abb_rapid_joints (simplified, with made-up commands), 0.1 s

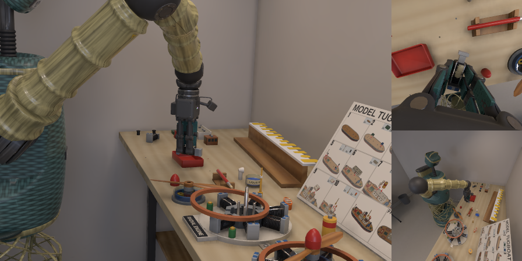R joints 138 29 54 123 -57 -64 -81, 555 -36 93, 0 0 -100, -43 -90 0, 27. Torso joints 394. Camera 288 -1454 457, 20 96 -21, 98 -19 4
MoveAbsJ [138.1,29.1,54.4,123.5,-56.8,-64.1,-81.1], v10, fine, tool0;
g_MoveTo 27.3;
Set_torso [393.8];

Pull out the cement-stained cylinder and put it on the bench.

MoveAbsJ [135.7,28.0,52.1,124.8,-60.5,-60.1,-79.1], v300, fine, tool0;
g_MoveTo 20.6;
